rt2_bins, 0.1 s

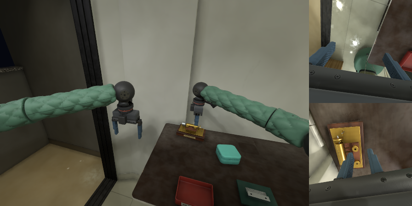R 942 -12 879, 0 0 -100, -100 -1 0, 32. L 644 302 935, 0 0 -100, 0 -100 0, 110. Camera 153 29 1329, 88 26 -40, 28 -96 0

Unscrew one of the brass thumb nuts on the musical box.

0 129 128 125 128 128 122 182 128 128 128 128 128 128 0
